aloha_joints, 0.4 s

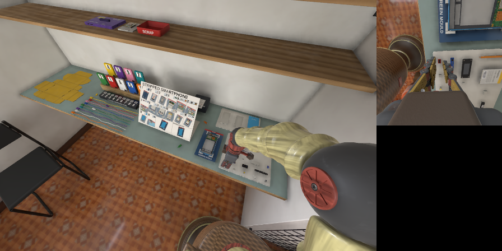R joints -28 -1 37 108 0 35 -71, 421 210 851, 0 1 -100, 99 15 0, 19. Torso joints 130. Camera 39 232 1614, 52 31 -79, 52 -86 0
[-0.488, -0.012, 0.640, 1.887, 0.008, 0.616, -1.239, 0.14, 0.130]

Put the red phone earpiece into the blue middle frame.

[-0.488, 0.008, 0.658, 1.883, 0.009, 0.582, -1.239, 0.14, 0.130]
